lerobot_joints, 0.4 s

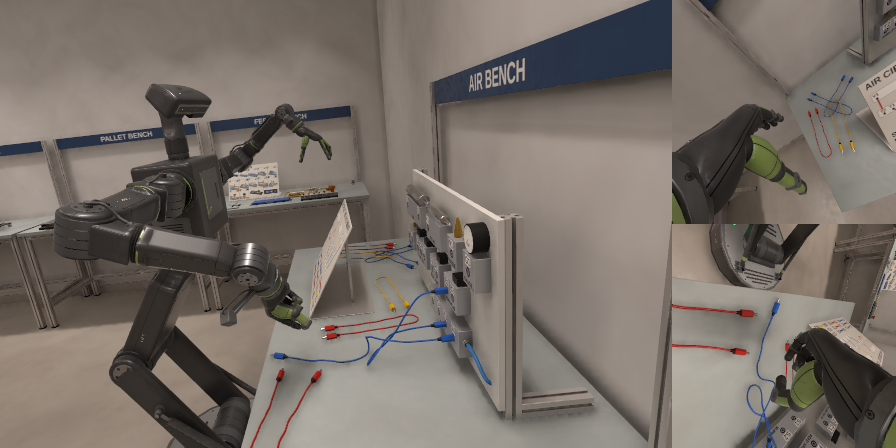R joints 74 95 -95 103 -58 53 30, 386 -431 120, 69 6 -72, -48 78 -39, 14, tips 17 26 107, 17 68 108, 7 44 75, -10 40 66, -21 39 60. L joints 106 86 -69 104 89 -91 18, 412 447 409, -1 0 -100, -100 1 1, 96, tips 15 12 123, 21 -106 124, 4 -106 125, -13 -107 122, -28 -104 102. Torso joints 456. Base. Camera 489 -1225 554, -1 97 -25, 99 -2 -11
{"right_j1.pos": 74.4, "right_j2.pos": 94.8, "right_j3.pos": -94.9, "right_j4.pos": 103.1, "right_j5.pos": -57.5, "right_j6.pos": 53.1, "right_j7.pos": 29.9, "right_grip.pos": 15, "right_thumb_x.pos": 17.4, "right_thumb_y.pos": 26.4, "right_thumb_z.pos": 106.5, "right_index_x.pos": 17.4, "right_index_y.pos": 67.7, "right_index_z.pos": 107.8, "right_middle_x.pos": 6.5, "right_middle_y.pos": 43.9, "right_middle_z.pos": 74.5, "right_ring_x.pos": -9.7, "right_ring_y.pos": 40.4, "right_ring_z.pos": 65.9, "right_little_x.pos": -21.2, "right_little_y.pos": 39.3, "right_little_z.pos": 59.7, "left_j1.pos": 106.1, "left_j2.pos": 85.5, "left_j3.pos": -68.9, "left_j4.pos": 103.6, "left_j5.pos": 89.1, "left_j6.pos": -91.1, "left_j7.pos": 17.6, "left_grip.pos": 100, "left_thumb_x.pos": 15.0, "left_thumb_y.pos": 12.0, "left_thumb_z.pos": 123.1, "left_index_x.pos": 21.1, "left_index_y.pos": -105.7, "left_index_z.pos": 124.2, "left_middle_x.pos": 4.0, "left_middle_y.pos": -106.2, "left_middle_z.pos": 125.3, "left_ring_x.pos": -12.5, "left_ring_y.pos": -106.9, "left_ring_z.pos": 121.5, "left_little_x.pos": -28.1, "left_little_y.pos": -104.4, "left_little_z.pos": 102.2, "t1.pos": 456.1, "forward.pos": 0.0, "left.pos": 0.0, "turn_left.pos": 0.0}

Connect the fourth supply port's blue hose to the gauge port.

{"right_j1.pos": 74.4, "right_j2.pos": 95.4, "right_j3.pos": -94.9, "right_j4.pos": 103.6, "right_j5.pos": -57.6, "right_j6.pos": 53.0, "right_j7.pos": 29.8, "right_grip.pos": 15, "right_thumb_x.pos": 18.0, "right_thumb_y.pos": 26.3, "right_thumb_z.pos": 107.2, "right_index_x.pos": 17.4, "right_index_y.pos": 67.1, "right_index_z.pos": 108.0, "right_middle_x.pos": 6.5, "right_middle_y.pos": 43.9, "right_middle_z.pos": 74.7, "right_ring_x.pos": -9.7, "right_ring_y.pos": 40.4, "right_ring_z.pos": 66.0, "right_little_x.pos": -21.0, "right_little_y.pos": 39.3, "right_little_z.pos": 59.8, "left_j1.pos": 106.3, "left_j2.pos": 86.0, "left_j3.pos": -68.6, "left_j4.pos": 104.0, "left_j5.pos": 89.3, "left_j6.pos": -91.3, "left_j7.pos": 17.7, "left_grip.pos": 100, "left_thumb_x.pos": 15.0, "left_thumb_y.pos": 12.0, "left_thumb_z.pos": 123.1, "left_index_x.pos": 21.1, "left_index_y.pos": -105.6, "left_index_z.pos": 124.2, "left_middle_x.pos": 4.0, "left_middle_y.pos": -106.2, "left_middle_z.pos": 125.3, "left_ring_x.pos": -12.6, "left_ring_y.pos": -106.9, "left_ring_z.pos": 121.5, "left_little_x.pos": -28.1, "left_little_y.pos": -104.4, "left_little_z.pos": 102.2, "t1.pos": 456.0, "forward.pos": 0.3, "left.pos": -0.1, "turn_left.pos": 0.0}
